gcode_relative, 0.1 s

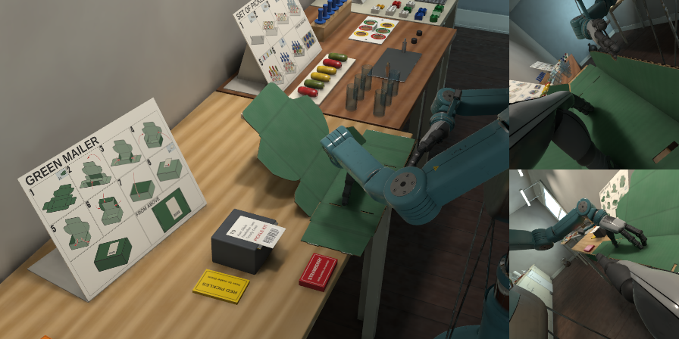R 247 -36 933, -69 68 -25, 72 65 -24, 33, tips 55 104 74, 27 145 96, 0 159 94. L 464 75 865, 1 -2 -100, -3 100 -2, 96, tips 16 13 123, 22 -106 124, 4 -109 124. Base. Camera 68 1526 1912, 35 -75 -55, -91 -42 0

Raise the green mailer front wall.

T1 G91 G1 X-4.8 Y-20.7 Z-2.6 A-0.2 B0.8 C2.1 S31.5
T1 M100 (middle) 2.0 -3.6 6.1
T2 G91 G1 X0.0 Y0.0 Z0.0 A0.0 B0.0 C0.0 S90.0
